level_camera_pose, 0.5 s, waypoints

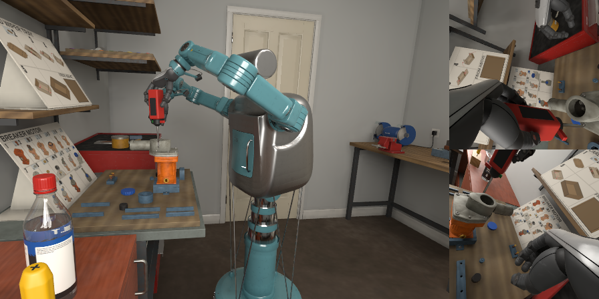R -303 126 1261, 0 100 0, -65 0 -76, 13, tips 15 33 124, 24 61 125, 6 61 125. L -252 28 1005, -18 92 -34, 90 2 -43, 36, tips 14 -20 124, 21 -71 125, 5 -72 126. Base. Camera 392, 1 19 98, 100 -3 0
R424531565500600500435500424013t500500500i500500500m500500500 L437507501482592466590502457036t500500500i500500500m500500500 B500500500

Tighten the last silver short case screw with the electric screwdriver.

Rm500501500 L435507502481592466590502457021t505473492i499518496m500506499
